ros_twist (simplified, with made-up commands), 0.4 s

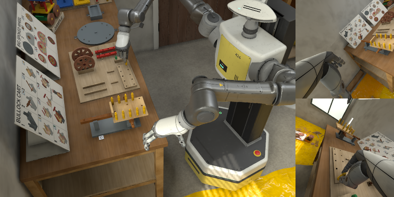R 526 -394 64, 4 4 -100, 69 73 5, 0, tips 17 38 134, 18 61 136, 7 48 69, -11 46 61. L 688 319 293, 0 0 -100, -86 52 0, 104, tips 9 10 133, 25 -112 135, 7 -113 135, -11 -113 131. Base. Camera 996 826 1174, -29 -60 -74, -88 47 -3

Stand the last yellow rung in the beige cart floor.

right_twist: {linear: {x: 0.007, y: 0.030, z: 0.100}, angular: {x: 0.00, y: 0.00, z: 0.00}}
right_gripper: {position: 0.000}
right_thumb: {thumb_x: 0.000, thumb_y: 0.000, thumb_z: 0.000}
right_index: {index_x: 0.000, index_y: 0.000, index_z: 0.000}
right_middle: {middle_x: 0.000, middle_y: 0.000, middle_z: 0.000}
right_ring: {ring_x: 0.000, ring_y: 0.000, ring_z: 0.000}
left_twist: {linear: {x: -0.001, y: 0.000, z: 0.001}, angular: {x: 0.00, y: 0.00, z: 0.00}}
left_gripper: {position: 0.104}
left_thumb: {thumb_x: 0.000, thumb_y: 0.000, thumb_z: 0.000}
left_index: {index_x: 0.000, index_y: 0.000, index_z: 0.000}
left_middle: {middle_x: 0.000, middle_y: 0.000, middle_z: 0.000}
left_ring: {ring_x: 0.000, ring_y: 0.000, ring_z: 0.000}
cmd_vel: {linear: {x: 0.000, y: 0.000}, angular: {z: 0.000}}
